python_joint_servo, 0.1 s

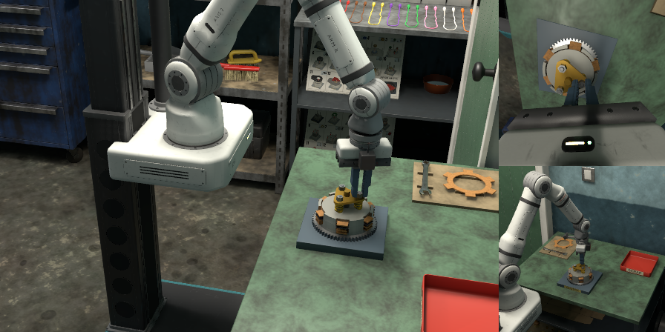R joints 21 28 117 0 35 52, 492 -163 112, 0 0 -100, 95 31 0, 12. Torso joints 509. Base. Camera 555 -1464 890, -20 85 -49, 97 24 1
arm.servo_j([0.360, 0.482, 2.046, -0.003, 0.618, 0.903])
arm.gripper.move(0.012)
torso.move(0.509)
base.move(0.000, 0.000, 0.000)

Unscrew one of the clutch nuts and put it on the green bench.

arm.servo_j([0.359, 0.482, 2.046, -0.006, 0.616, 0.374])
arm.gripper.move(0.000)
